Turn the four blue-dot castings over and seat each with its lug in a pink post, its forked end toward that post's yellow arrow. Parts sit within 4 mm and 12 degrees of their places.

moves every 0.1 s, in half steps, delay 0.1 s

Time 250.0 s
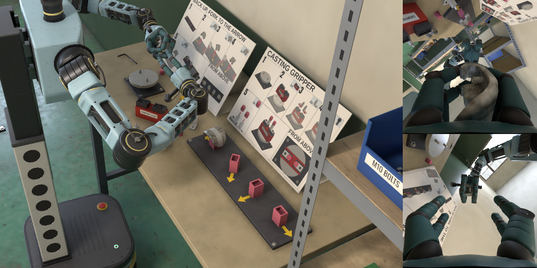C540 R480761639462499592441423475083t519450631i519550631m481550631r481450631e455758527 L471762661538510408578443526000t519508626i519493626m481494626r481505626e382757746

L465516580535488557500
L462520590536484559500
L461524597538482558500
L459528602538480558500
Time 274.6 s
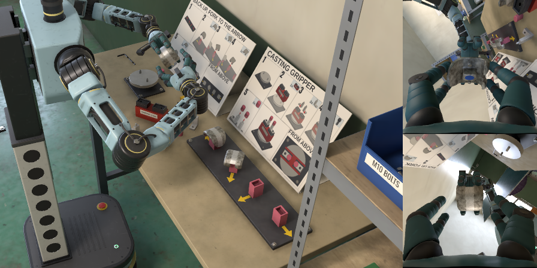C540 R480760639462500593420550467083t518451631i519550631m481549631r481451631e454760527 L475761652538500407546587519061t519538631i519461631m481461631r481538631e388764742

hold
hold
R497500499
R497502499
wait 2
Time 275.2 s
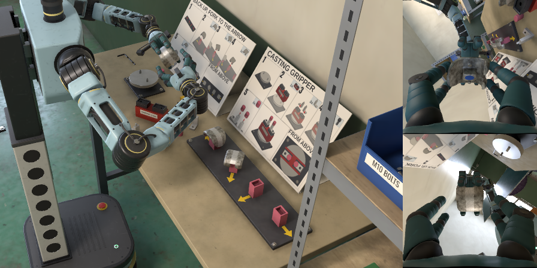C540 R480761639462500593420550467083t518451631i519550631m481549631r481451631e454760527 L475761652538500407546587519061t519538631i519461631m481461631r481538631e388764742

hold
hold
B499494500
B497484500
B495473500
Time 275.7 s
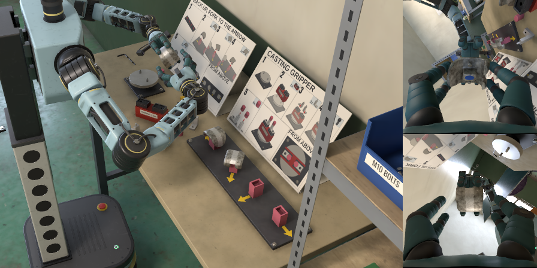C540 R480761639462501593420550467083t518451631i519550631m481549631r481451631e455760526 L475761651538500407546587518061t519538631i519461631m481461631r481538631e388764741

B493463499
B492454499
R500500494 B491447499
B490442499
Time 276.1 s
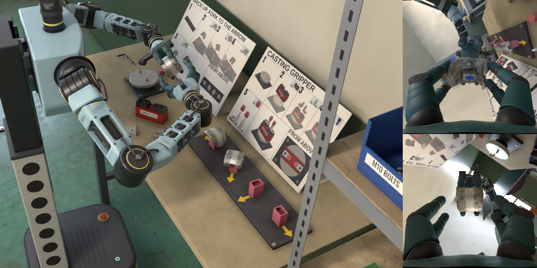C540 R484761620462500593420550467083t518451631i519550631m481549631r481451631e457760511 L479761633538500407546587519061t519538631i519461631m481461631r481538631e392764726

B489439499
B489438500
B489438499
B489441499
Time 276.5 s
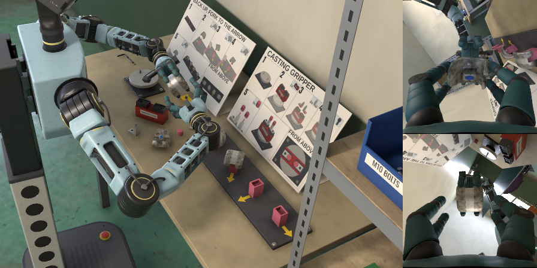C540 R490761590463500593420550468083t518451631i519550631m481549631r481451631e464760478 L485761602537500407546587519061t519538631i519461631m481461631r481538631e399764693

B490447499
B492454500
B494462500
B495472500
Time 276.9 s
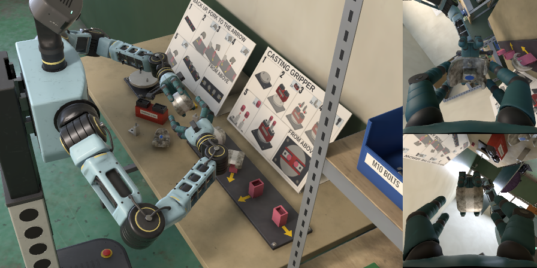C540 R494761571463500593420550468083t518451631i519550631m481549631r481451631e467760462 L489761583537500407546587519061t519538631i519461631m481461631r481538631e402764676

B497483499
hold
hold
R495498509t500502500i500499500 B500500500
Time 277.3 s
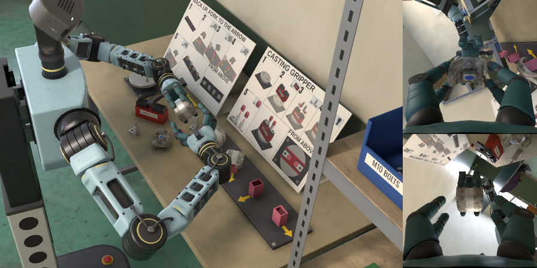C540 R496761565463500593420550468083t518451631i519550631m481549631r481451631e469760453 L491761577537500407546587519061t519538631i519461631m481461631r481538631e404764668

R491496514t500505500i500496500m500496500r500504500
R485494523499500498500t500505500
R483494533t500505500i500495500m500496500r500504500
R480496538t500505500i500495500m500496500r500504500
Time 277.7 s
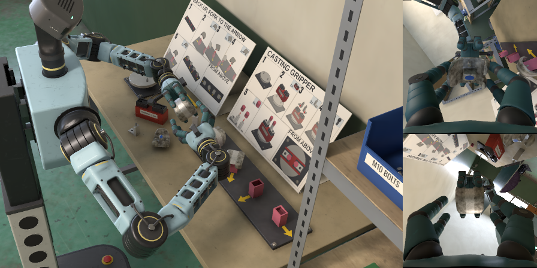C540 R494760568463500593420550468076t518455631i519547631m481547631r481453631e470761454 L491761577537500407546587519061t519538631i519461631m481461631r481538631e404764668

R486498529t500505500i500495500m500496500r500504500
Rt500505500i500495500m500496500r500504500
Rt500505500i500495500m500496500r500504500
Rt500505500i500495500m500496500r500504500
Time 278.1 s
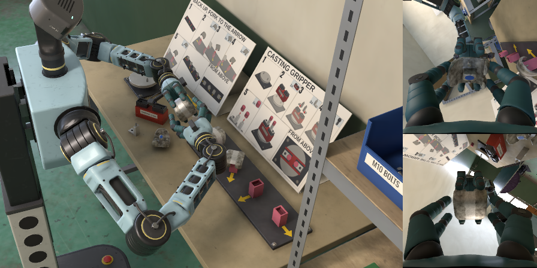C540 R493760572463501593420550467064t518461631i519542631m481543631r481457631e471762457 L490761577537500407546587518061t519538631i519461631m481461631r481538631e404764668

Rt500505500i500495500m500496500r500504500
Rt500505500i500495500m500495500r500505500
Rt501500500i500495500m500495500r500505500
Rt500499500i500500499m500495500r500505500
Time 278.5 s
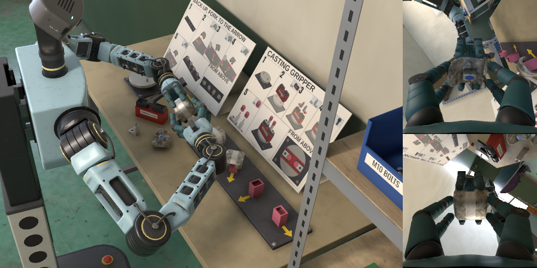C540 R493760572463501593420550468056t518466631i519537631m481538631r481462631e471762457 L490761577537500407546587518061t519538631i519461631m481461631r481538631e404764668

Rm500495500r500505500
Rm500495500r500505500
Rm500500499r500505500
Rt500505500i500491500m500492499r500508499
Rt500515498i500477497m500477495r500522495
Rt500523494i500465490m500464489r500534488
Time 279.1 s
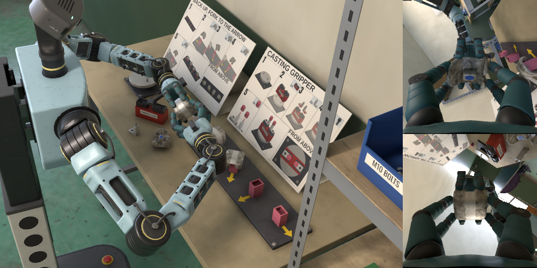C540 R493760572463501593420550468054t518465631i519536631m481535631r481467631e471762457 L490761577537500407546587518061t519538631i519461631m481461631r481538631e404764668

Rt500524493i500463488m500463487r500537486 Lt500487499i500519498m500519498r500480497
R496498501 L496498501t500499500i500499500m500500499r500499500
Lt500502500i500498500m500498500r500502500
Lt500504500i500496500m500496500r500504500
Lt500509500i500491500m500491500r500509500
Lt500510500m500491500r500510500
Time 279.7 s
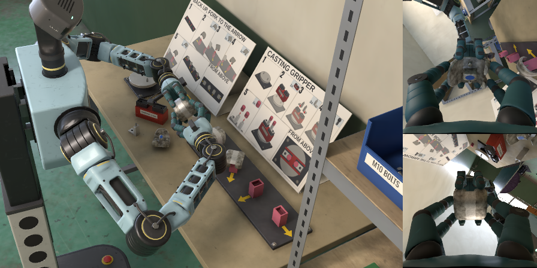C540 R493760572463501593420550467051t518467630i519535631m481534631r481469631e471762457 L490761577537500407546587518067t519541631i519459631m481458631r481541631e404764668

R502498493 L494500507t500506500i500495500m500495500r500506500
R506498478 L488500520t500501500
R516498464496500500500 L483502533505500502500
R526498451488500498500 L479502539510500505500
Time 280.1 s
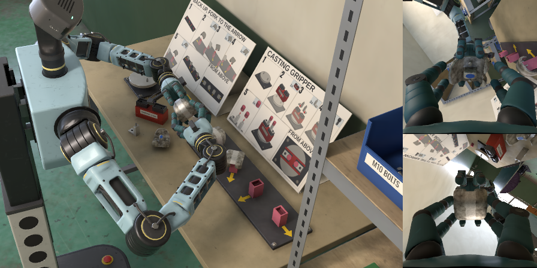C540 R493760571463501593420550468051t518467630i519535631m481534631r481469631e471762456 L490761579537500407546587518082t519550631i519452631m481451631r481549631e403764668

R539498442475500497500 L476504537523500510500
R555500433458500493500 L475506534537500518500
R572502422443502492500 L474510532550500523500
R588504412434504490500 L472516533558500527500
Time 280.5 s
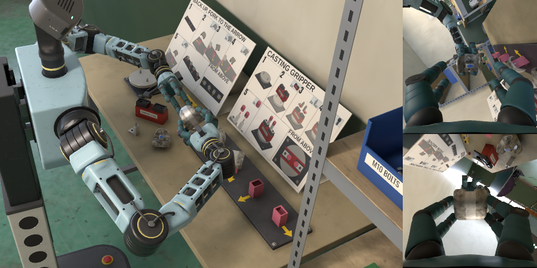C540 R499761562463512592421548462051t518467630i519535631m481534631r481469631e471755452 L486762584537512408542586528081t519549631i519452631m481451631r481549631e399757673

R600506405432508490500 L469520531560498528500
R609508401434508490500 L471524529560498528500
R614512401435510489500 L471528524558498527500
R616516403437510488500 L471532520555498526500
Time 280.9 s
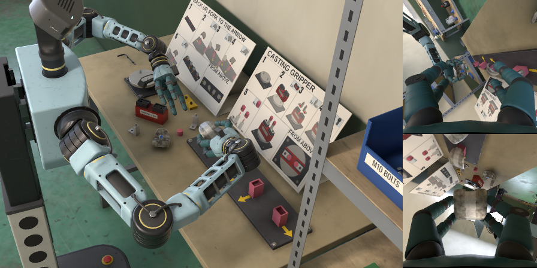C540 R515763547467546582422535448051t518467630i519535631m481534631r481469631e475747452 L482766589533546417529578555081t519549631i519452631m481451631r481549631e400743677

R617520404437512488500 L471536518555496526500
R615522405437514486500 L472540515557496525500
R614526408436514484500 L470544512560496526500
R610532409433516483500 L472548511562496527500
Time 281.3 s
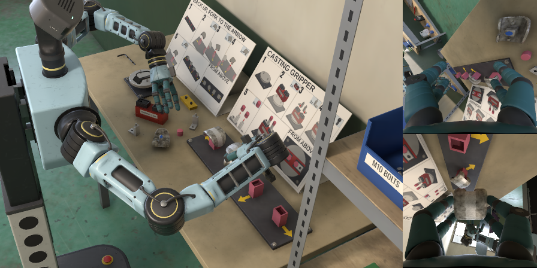C540 R534768531475573563421521443051t518467630i519535631m481534631r481469631e483744460 L477772593525573436518561577081t519549631i519452631m481451631r481549631e404736677

R604538416432516480500 L473554508562496527500
R594542427429518478500 L479558506565496528500
R577544439431518478500 L482558503564496526500
R558546456437516477500 L486558501561496523500
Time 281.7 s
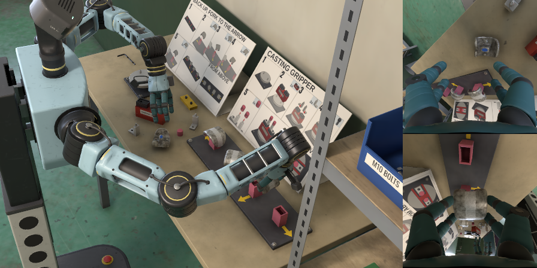C540 R552775516487593534417508445051t518467630i519535631m481534631r481469631e490740470 L473782595513593466508533594081t519549631i519452631m481451631r481549631e416732672

R540546469449514479500 L487556501550498519500
R525548482464510484500 L491556499537498513500
R513546490479506489500 L494552500523498508500
R506542498 L494546500
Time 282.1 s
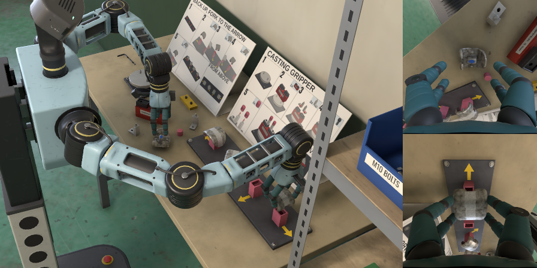C540 R561783509498600505413501451051t518467630i519535631m481534631r481469631e493739475 L471792596502600495504505600081t519549631i519452631m481451631r481549631e430730663

R500530500 L494534502
R496518501 L494520500
L496508501
hold
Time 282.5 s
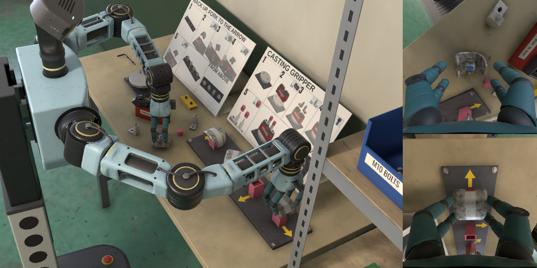C540 R562790509500600501413501451051t518467630i519535631m481534631r481469631e492741476 L471798596500600500504500600081t519549631i519452631m481451631r481549631e432732661

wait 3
R496494501
R496492501
R496490501
hold
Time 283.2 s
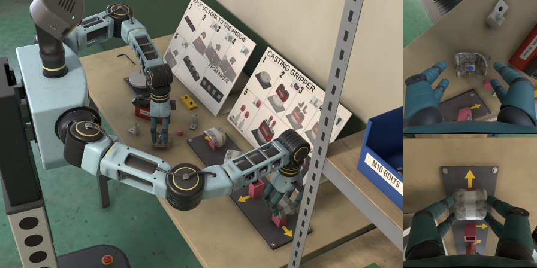C540 R562790509500600501413501451051t518467630i519535631m481534631r481469631e492741476 L471798596500600500504500600081t519549631i519452631m481451631r481549631e432732661

hold
hold
R496496501 L497500503
R496500501 L497504503
R496504501498500501500 L496508501
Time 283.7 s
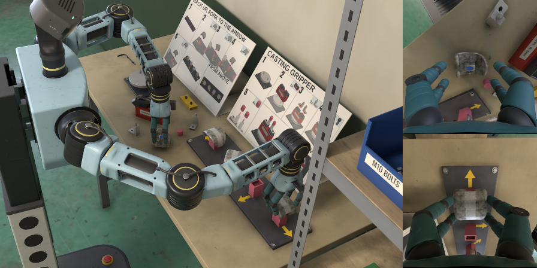C540 R562790509500600501413501451051t518467630i519535631m481534631r481469631e492741476 L471798596500600500504500600081t519549631i519452631m481451631r481549631e432732661

R496508501 L496512501
R496510501 L496514501
R496510501497500499500 L496514501
R498510501 L496514501500502500500
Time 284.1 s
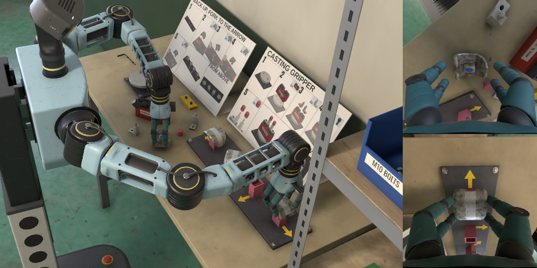C540 R563792509500600500413500451051t518467630i519535631m481534631r481469631e493741476 L471800596500600500504500600081t519549631i519452631m481451631r481549631e432733661

R496508501 L496514501
R496508501 L496514501
R496506501t500522494i500463487m500463486r500535487 L496514501
R496506501 L496514501
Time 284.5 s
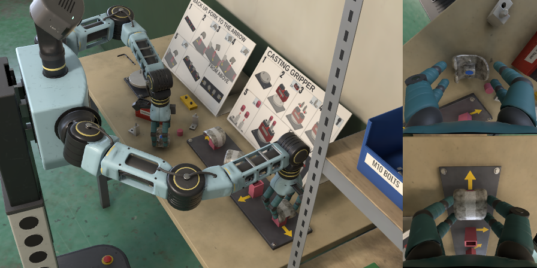C540 R563794509500600499413500451051t518467630i519535631m481534631r481469631e493742477 L471803596500600500504500600081t519549631i519452631m481451631r481549631e432734661

R496506501 L496514501e503502497
R496506500 L496514501e503502497
R496504500 L498512501e503502497
L498508501e503500497
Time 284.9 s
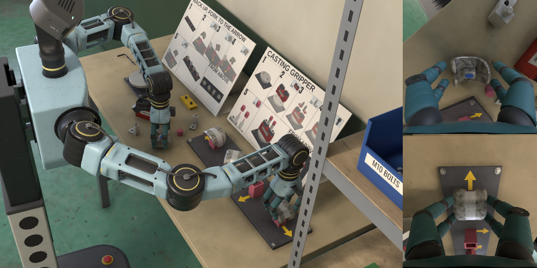C540 R563795509501600499413500451051t518467630i519535631m481533631r481468631e493743477 L471805596500600500504500600081t519549631i519452631m481451631r481549631e433735661

Le503500497
hold
hold
hold
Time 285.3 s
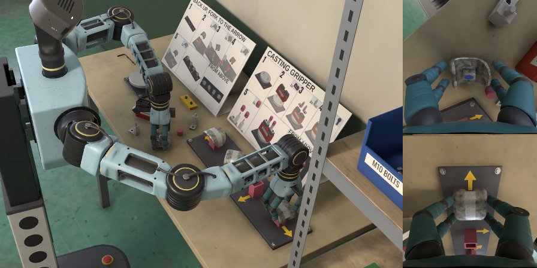C540 R563795509501600499413500451051t518467630i519535631m481533631r481468631e493743477 L471806596500600500504500600081t519549631i519452631m481451631r481549631e433735661

R498500501t500519496i500469491m500468490r500530491 L497500499t499496500i500504500m500504500r500496500
R498498501t500508499i500486498m500486498r500513498 L499502498t499495500i500505500m500506500r500495500
R498496501t500499500i500501500m500501500r500499500 Lt500495500i500505500r500495500
R496494501t500497500i500503500m500503500r500497500 L497502499t500495500i500505500m500506500r500495500
Rt500496500i500504500m500504500r500496500 L497502499t500495500i500505500m500506500r500495500
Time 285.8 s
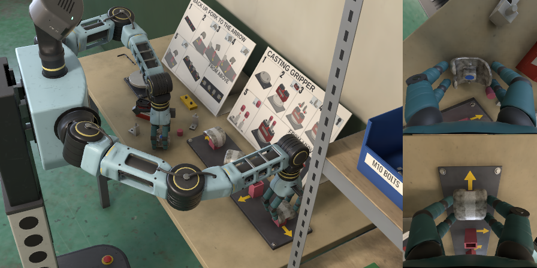C540 R563795509500600499413500451054t518466631i519536631m481534631r481467631e493743477 L471807596500600500504500600073t518544631i519456631m481456631r481545631e433735660

Rt500486500i500514500m500514500r500484500 Lt500495500i500505500m500506500r500495500
Rt500486500i500514500m500515500r500484500 Lt500499500i500505500m500505500r500495500
Rt500490500i500510500m500511500r500488500 Li500501500m500501500r500499500
Ri500503500 Lt500490499i500514499m500515499r500486499
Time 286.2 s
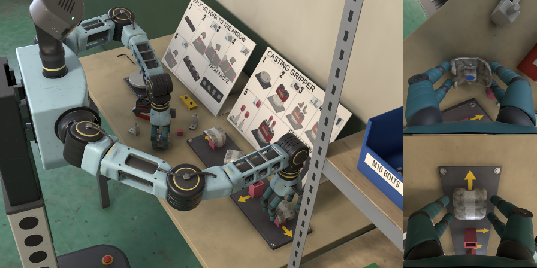C540 R563795509500600499413500451076t518454631i519546631m481545631r481455632e493743477 L471807596500600500504500600065t518541631i519460631m481460631r481541631e433735660

Rm500501500 Lt500480497i500528495m500529495r500471495
Lt500473495i500538490m500539490r500461490
R497496499 L496496501i500538489m500538489
R496486500 L496480501m500539489
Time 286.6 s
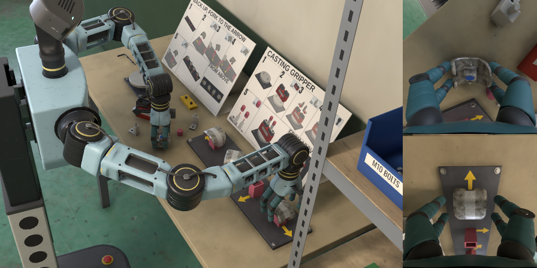C540 R563795509500600499413500451083t518451631i519550631m481550631r481451631e493743477 L471807596500600500504500600061t518538630i519461631m481461631r481538631e433735660

R496474501 L498462501r500464490
R491458504504498500500 L500438500497500497500
R486446508510496503500 L500420500490504495500
R475440514523490508500 L502412499477508490500
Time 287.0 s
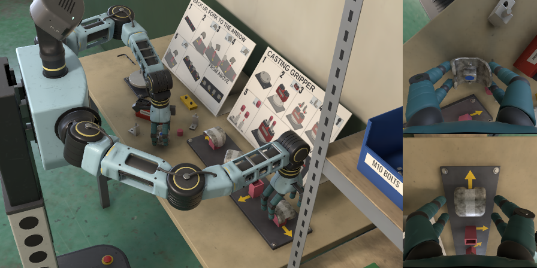C540 R562791509500600500413500451083t518451631i519550631m481550631r481451631e493742476 L471802596500600500504500600061t518538630i519461631m481461631r481538631e433733661

R464438523536482514500 L504412499464512484500
R447440534550476517500 L509416494453514478500
R430440545560472517500 L514418492447516474500
R411442559566470515500 L519420488443516471500
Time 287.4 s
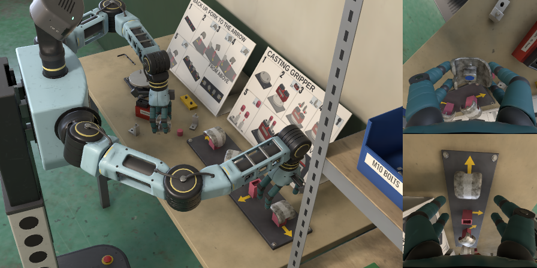C540 R558782512494599516417504445083t518451631i519550631m481550631r481451631e491740473 L472788595507598482511517598061t518538630i519461631m481461631r481538631e424731667

R398444568570470513500 L525424486443516469500
R386448577571472511500 L528432483442516467500
R380452582571474511500 L529440482444516466500
R375458586570476509500 L531446479446514466500
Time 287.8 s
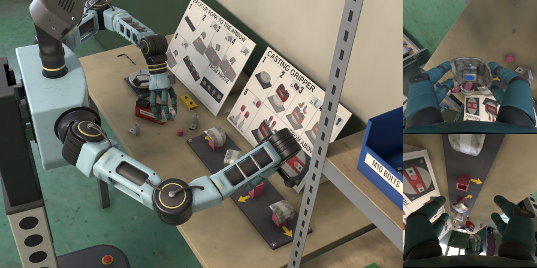C540 R540772526481583552427524436083t518451631i519550631m481550631r481450631e483744460 L477775591521583448527547584061t518538630i519461631m481461631r481538631e411735675

R374462588569476507500e448512445 L532452477447512465500
R374466590571478506500 L533458474447510465500
R377470591572480504500 L533464474447510463500
R384474589576484502500 L531470475446508461500
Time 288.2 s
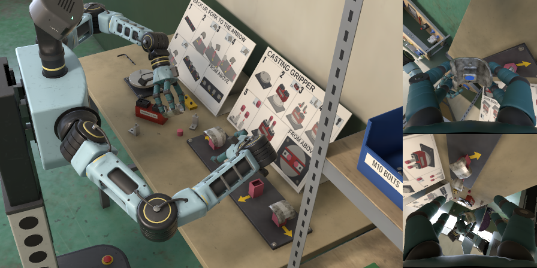C540 R522766539472562574434543439083t518451631i519549631m481550631r481450631e477745453 L482767587528562427541561568061t519538630i519461631m481461631r481538631e407739675

R394478585577488500500 L529476476443506460500
R409484575575490500500 L525482477446504461500
R427490565571494500500 L521488477449502462500
R444494554558496499500 L517494478454500466500
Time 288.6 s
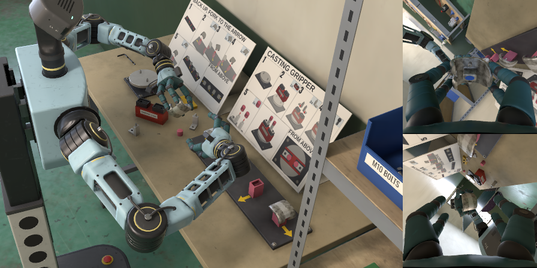C540 R503761555464523590439568459083t518451631i519549631m481550631r481450631e470751449 L488762582535526410560568543061t519538630i519461631m481462631r481538631e404754673

R458496547545500499500 L513496480463500472500
R469498540 L510498481473498481500
R475498534 L506498483484498487500
R484498524506500500500
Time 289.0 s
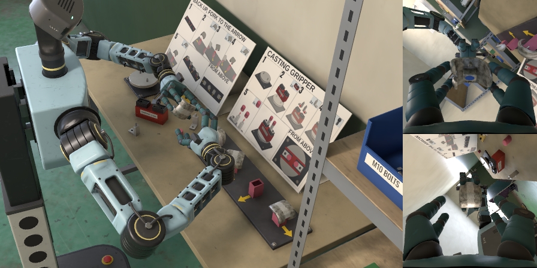C540 R497760562463502593440576475083t518451631i519549631m481550631r481450631e469757451 L490761579537504407569565530061t519538630i519461631m481462631r481538631e404764668

R492498512502500499500 L500498494497500497500
hold
hold
R496500500
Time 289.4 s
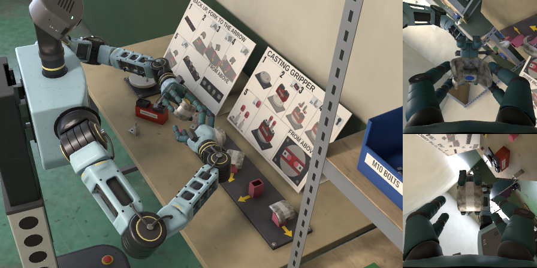C540 R496760565463500593440576476083t518451631i519549631m481550631r481450631e469759453 L491761577537500407571565528061t519538630i519461631m481462631r481538631e404767666

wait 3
R497502499
R497504499
hold
hold
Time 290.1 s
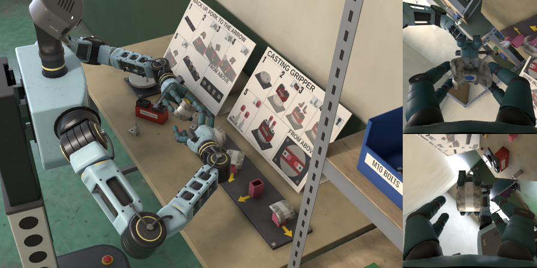C540 R495761565463500593440576476083t518451631i519549631m481550631r481450631e469759452 L491761577537500407571565528061t519538630i519461631m481462631r481538631e404767666

hold
R493498516500498500500t500504500i500496500m500497500r500503500
R490496530500496500500t500506500i500495500m500496500r500504500
R486496542i500495500m500496500
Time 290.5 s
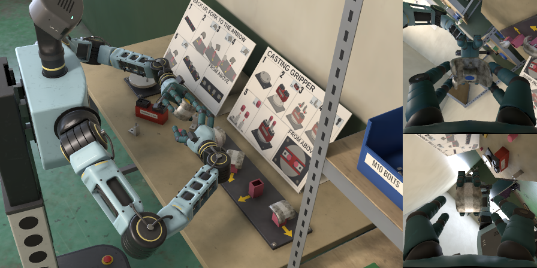C540 R495761566463500593440576476079t518452631i519548631m481549631r481451631e469760453 L491761577537500407571565528061t519538630i519461631m481462631r481538631e404767666

R484496541t500506500i500495500m500496500r500504500
R488498529t500506500i500495500m500496500r500504500
R491498514500500500500t500506500i500495500m500496500r500504500
Rt500505500i500495500m500496500r500504500
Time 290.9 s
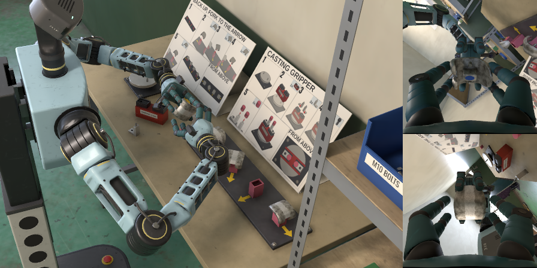C540 R493761572462500592440576475066t518460631i519542631m481544631r481456631e472762457 L491761577537500407571565528061t519538630i519461631m481462631r481538631e404767666

Rt500505500i500495500m500495500r500504500
Rt500505500i500495500r500504500 L497498499
Rt500505500i500495500m500495500r500504500
Rt500505500i500495500m500495500r500505500
Rt500499500i500495500m500495500r500505500
Rt500499500i500500499m500495500r500505500
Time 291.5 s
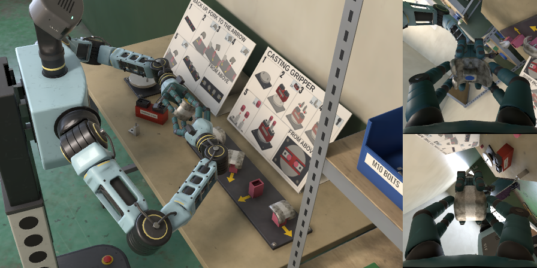C540 R493761572461500592440576475053t518467631i519536631m481538631r481462631e472763457 L491761577537500407571565528061t519538630i519461631m481462631r481538631e404767666

Ri500501500m500501500r500505500
Rt500501500i500498500m500499500r500501500
Rt500511498i500484497m500485497r500515497
Rt500520495i500470492m500470492r500529492
Rt500525493i500462487m500462487r500538487
L496498501t500488499i500520497m500520497r500481497
R496500501t500523494 Lt500501500i500501500m500501500r500501500
L497498503t500502500i500498500m500498500r500502500
Lt500504500i500496500m500496500r500504500
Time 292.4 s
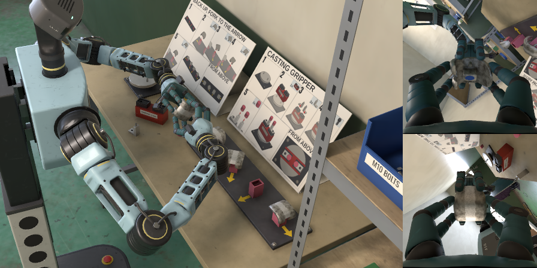C540 R493761572461500592440576475049t518468630i519533631m481535631r481467631e472763457 L491761577537500407571565528062t519539630i519461631m481461631r481539631e404767666

R498498501 Lt500509500i500490500m500490500r500509500
Lt500510500i500489500m500489500r500510500
R502496493 L494500507t500507500i500493500m500493500r500507500
R507498480 L488500520t500502501r500503500
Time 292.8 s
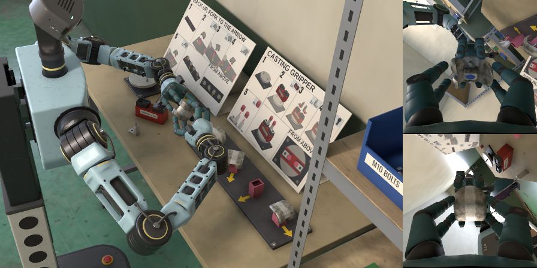C540 R493761572461500592440576475049t519468630i519533631m481535631r481467631e472763458 L491761578537500407571565528079t519548631i519453631m481453631r481547631e404767666

R515498466497500497500 L483500533
R522498459492500490500 L480498538t500499500
R532498455483498479500 L481500540
R540500454473496465500 L483498539
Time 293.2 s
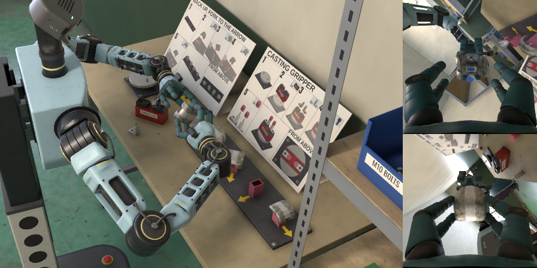C540 R496761568462502592441577474049t519468630i519533631m481535631r481467631e471761455 L489761582537500407571565528084t519550631i519450631m481450631r481550631e400766668

R552500452463496454500 L483500539r500499500
R564502449455494447500 L483498539
R573504445452490444500 L480500538
R583508444450486444500 L480498538
